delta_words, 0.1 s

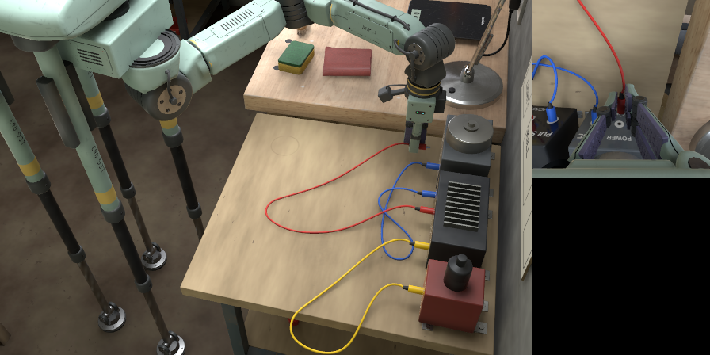R 251 903 911, 0 100 0, 21 0 98, 11. Base. Camera 968, -6 74 68, 100 8 0

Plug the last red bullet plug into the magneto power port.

R right 9 down 7 near 2 cw 4 close 11 B500500500
